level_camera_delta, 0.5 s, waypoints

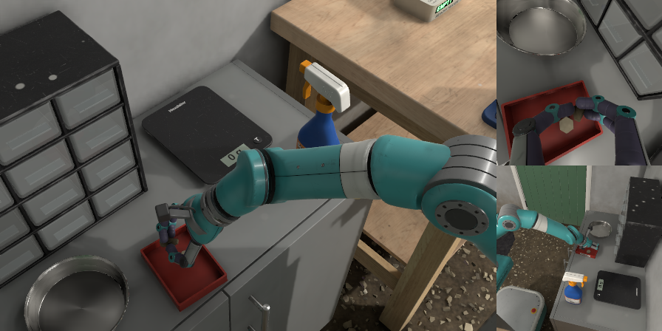R -119 721 430, -65 76 0, -30 -25 92, 6, tips 0 -13 108, 10 3 107, -10 12 110. Camera 764, 1 77 63, 100 -2 0

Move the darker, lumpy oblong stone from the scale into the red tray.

R495511476500493500494t500503499i500501501m500494497
